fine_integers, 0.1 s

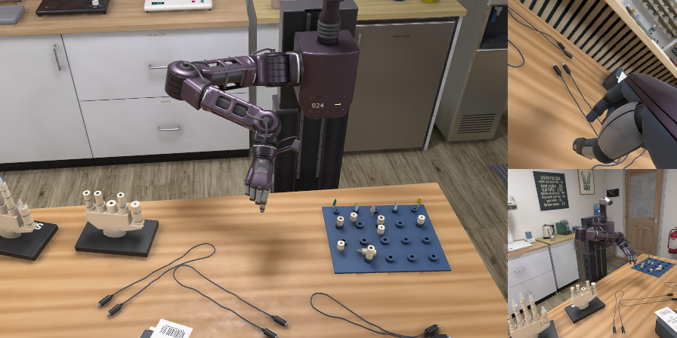R 498 -240 1010, 16 -6 -99, 95 -26 16, 13, tips 13 22 105, 13 57 105, 5 37 63, -8 34 55, -18 32 50. Base. Camera 1408 -350 1877, -77 7 -63, 9 100 0
49776,-23978,101033,23825,18225,1352,1270,1257,2152,10461,1259,5683,10524,516,3681,6253,-807,3379,5522,-1792,3229,5012,0,0,0

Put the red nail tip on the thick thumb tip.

48462,-17594,99574,24436,18354,855,1304,1256,2118,10406,1305,5719,10478,486,3682,6282,-892,3388,5530,-1773,3222,5007,-6,23,2
